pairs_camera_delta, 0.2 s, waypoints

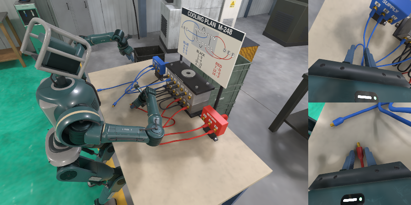R -139 20 1163, -54 36 76, 53 -55 64, 31. L -169 -320 1253, 27 49 83, 71 48 -51, 28. Base. Camera 808, 1 -75 -67

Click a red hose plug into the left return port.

R: position x=+1 y=+0 z=+0 rotation rx=+0.0 ry=+0.3 rz=-0.3 grip=-29 | L: position x=+0 y=+0 z=+0
